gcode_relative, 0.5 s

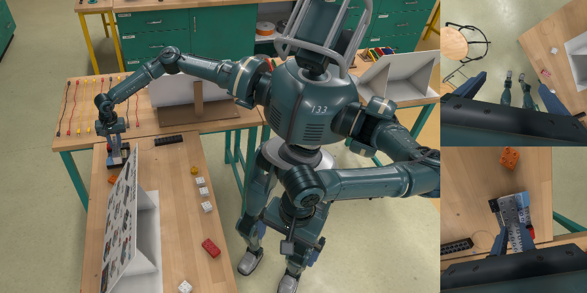R 319 -671 82, 0 0 -100, 72 -70 1, 25. L 530 160 371, 0 0 -100, 0 -100 0, 110. Base. Camera 935 243 1044, -61 -39 -69, -55 84 1

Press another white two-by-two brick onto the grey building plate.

T1 G91 G1 X-0.2 Y0.5 Z5.3 A-0.1 B0.2 C0.0 S39.9
